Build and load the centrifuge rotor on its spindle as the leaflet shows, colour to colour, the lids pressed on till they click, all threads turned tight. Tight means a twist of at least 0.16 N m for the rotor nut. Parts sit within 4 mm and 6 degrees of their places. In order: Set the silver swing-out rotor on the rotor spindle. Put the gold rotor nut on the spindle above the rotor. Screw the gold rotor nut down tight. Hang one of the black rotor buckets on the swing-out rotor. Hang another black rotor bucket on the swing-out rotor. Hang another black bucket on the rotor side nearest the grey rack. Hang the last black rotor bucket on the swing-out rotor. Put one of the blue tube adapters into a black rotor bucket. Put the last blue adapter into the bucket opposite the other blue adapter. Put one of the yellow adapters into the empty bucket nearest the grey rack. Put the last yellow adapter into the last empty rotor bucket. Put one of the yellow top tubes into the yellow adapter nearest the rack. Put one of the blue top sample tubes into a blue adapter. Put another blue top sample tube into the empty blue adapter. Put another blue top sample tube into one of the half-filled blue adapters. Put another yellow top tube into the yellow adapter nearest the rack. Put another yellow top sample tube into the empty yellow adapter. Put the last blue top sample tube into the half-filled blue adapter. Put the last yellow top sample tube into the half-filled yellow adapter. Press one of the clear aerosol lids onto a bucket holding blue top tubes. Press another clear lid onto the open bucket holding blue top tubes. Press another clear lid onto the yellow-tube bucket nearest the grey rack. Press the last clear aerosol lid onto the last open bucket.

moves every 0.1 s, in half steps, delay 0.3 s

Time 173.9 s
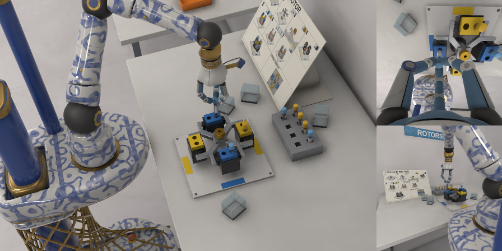C547 R480819569499600503475502403011t500487646i511506646m488507646e405736591

R500510500
R500510500
R500510500
R500510500
R500510500
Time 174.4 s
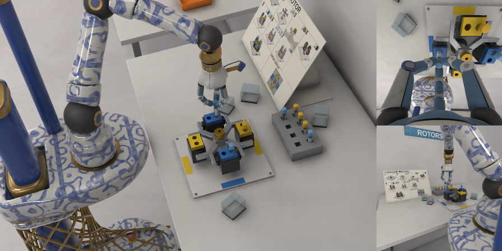C547 R480822569499600503475502403012t500486646i512506646m487507646e406737592

R500510500
R500510500
R500512500
R499512499
R499510499
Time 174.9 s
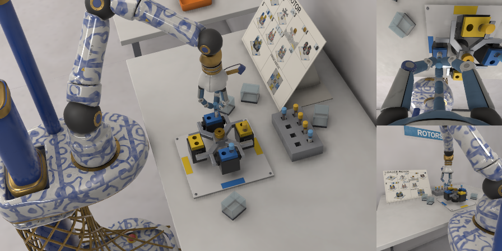C547 R480825569499600503475502403012t500486646i512506646m487507646e407738592

R500510500
R500510500
R500510500
R500510500
R500510500
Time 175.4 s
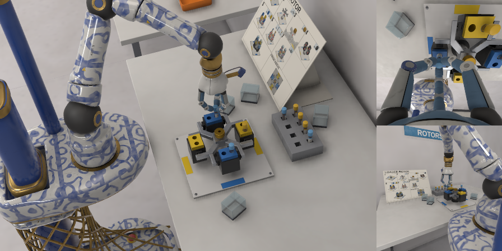C547 R480828569499600503475502403012t500486646i512506646m487507646e408738593

R500510500
hold
Rt500505497i495497497
R500500500t500506497i494496497m507496496
hold
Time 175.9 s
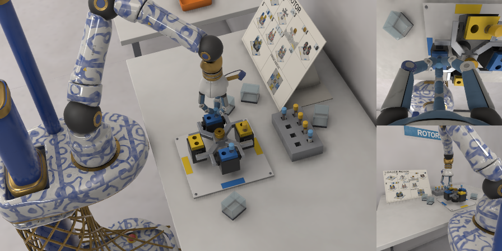C547 R480830569499600503475502403012t500486646i511506646m487507646e409739593

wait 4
Rt500503499i497498499m503498499
Rt500501500i499500500m501500500
Rt500499500i501500500m499500500
Rt500498500i502501500m499501500
Rt500498500m498501500
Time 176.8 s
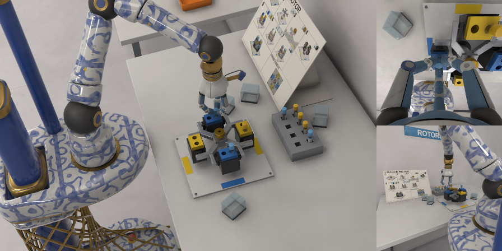C547 R480830569499600503475502403013t500485646i512507646m487507646e409739593

Rt500497500i503502500m497502500
Rt500497500i503502500
Rt500497500i504503500m497502500
R500496500t500498500
R500478500t500498500
R501460499
R511464500
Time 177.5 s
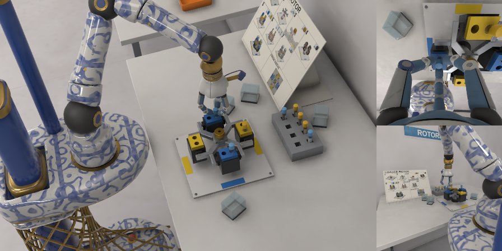C547 R480831569499600503475502403023t500481646i517509646m483510646e409739593

R528480504
R561498512500498500500
R589512515499496499500
R611520519499496499500
R621524520499496499500
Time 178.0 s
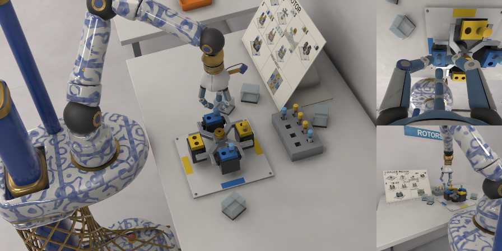C547 R482824569499600503475502403025t500479646i518510646m482510646e409738592

R627526520500496497500e604580490
R627528520499494496500e600586477
R618534520e594588463
R603540516502496496500e583586454
R570544510
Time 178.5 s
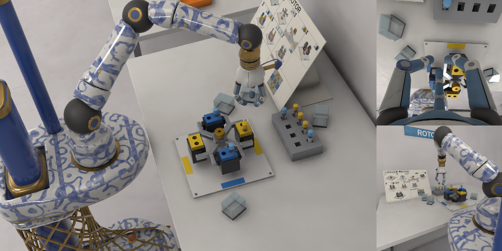C547 R514829575499600500479500402025t500479646i518510646m482510646e439760591

R538540505502498496500
R515522505
hold
hold
hold
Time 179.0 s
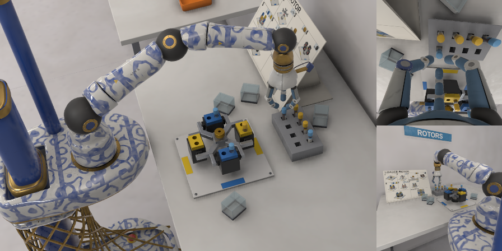C547 R533839578500600500482500402025t500479646i518510646m482510646e452775583

hold
hold
R500512500501500499500t500502500i498499500m502499500
R500524500t500504500i496498500m503498500
R500526500501500499500m503498500
